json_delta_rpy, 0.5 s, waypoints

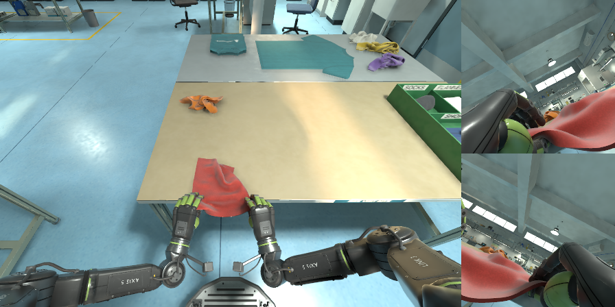R 405 -62 812, 85 24 -46, 48 0 88, 1, tips 15 38 125, 21 54 126, 2 54 126, -13 47 122, -28 49 109. L 404 107 813, 86 -23 -46, -47 1 -88, 16, tips 15 -32 124, 21 -62 125, 4 -63 125, -13 -63 122, -28 -64 109. Base. Head 0 50. Camera 98 1 1440, 64 0 -77, 0 -100 0

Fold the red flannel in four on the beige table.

{"right": {"position": {"x": 0.0, "y": -0.4, "z": -1.4}, "rotation": {"roll": 0.0, "pitch": 0.2, "yaw": -0.1}, "grip": 0.00, "thumb": {"thumb_x": 5.7, "thumb_y": 41.1, "thumb_z": -22.5}, "index": {"index_x": -1.8, "index_y": -23.9, "index_z": -11.3}, "middle": {"middle_x": 3.2, "middle_y": -14.2, "middle_z": -7.0}, "ring": {"ring_x": 0.0, "ring_y": 0.3, "ring_z": -0.4}, "little": {"little_x": 0.1, "little_y": 0.3, "little_z": 0.0}}, "left": {"position": {"x": -2.4, "y": -0.9, "z": -1.5}, "grip": 0.00, "thumb": {"thumb_x": 4.5, "thumb_y": -36.6, "thumb_z": -16.6}, "index": {"index_x": -1.0, "index_y": 20.1, "index_z": -7.3}, "middle": {"middle_x": 0.0, "middle_y": 11.3, "middle_z": -4.3}, "ring": {"ring_x": 0.0, "ring_y": 6.1, "ring_z": 0.0}, "little": {"little_x": 0.9, "little_y": 5.9, "little_z": 0.0}}}
